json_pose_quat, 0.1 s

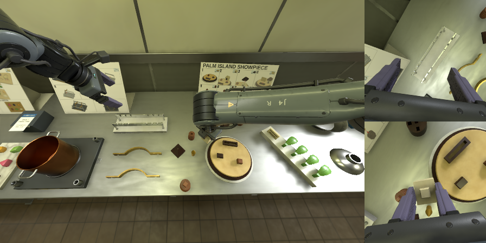R 501 -132 131, 22 -22 -95, -72 -69 -1, 39. L 594 258 305, 40 -20 -90, -87 -39 -30, 94. Base. Camera 231 -1 636, 56 -1 -83, -2 -100 0
{"right": {"position": [0.501, -0.132, 0.131], "rotation": [0.058, 0.909, -0.387, 0.144], "gripper": 0.039}, "left": {"position": [0.594, 0.258, 0.305], "rotation": [0.032, -0.802, 0.552, -0.226], "gripper": 0.094}, "base": [0.000, 0.000, 0.000]}

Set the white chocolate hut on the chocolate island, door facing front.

{"right": {"position": [0.487, -0.144, 0.129], "rotation": [0.070, 0.877, -0.457, 0.135], "gripper": 0.034}, "left": {"position": [0.593, 0.258, 0.305]}}
